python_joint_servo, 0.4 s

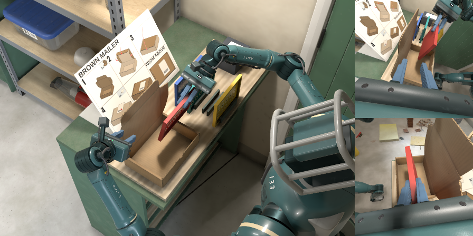R joints 86 42 -62 92 -68 71 -46, 516 -75 223, 14 75 -64, 98 0 22, 13. L joints 76 31 -28 70 -80 98 -42, 566 160 266, 11 -82 -57, -99 -14 1, 32. Torso joints 314. Base. Camera 4 696 1393, 34 -49 -81, -82 -57 0
right.servo_j([1.493, 0.736, -1.083, 1.611, -1.191, 1.235, -0.799])
right.gripper.move(0.013)
left.servo_j([1.326, 0.534, -0.490, 1.217, -1.404, 1.708, -0.737])
left.gripper.move(0.032)
torso.move(0.314)
base.move(0.000, 0.000, 0.000)

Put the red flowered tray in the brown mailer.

right.servo_j([1.482, 0.594, -1.154, 1.649, -1.448, 1.017, -0.761])
right.gripper.move(0.000)
left.servo_j([1.326, 0.534, -0.489, 1.219, -1.404, 1.708, -0.735])
